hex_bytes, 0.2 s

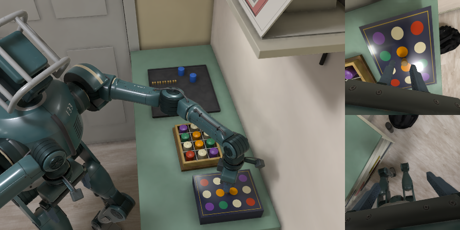R -287 772 431, 0 100 0, -54 0 -84, 110. L 181 944 589, 0 100 0, -35 1 -94, 36. Base. Camera 1865, -1 71 70, 100 1 0

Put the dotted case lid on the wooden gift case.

80080080080080080000080E823878800800800AD0800800800
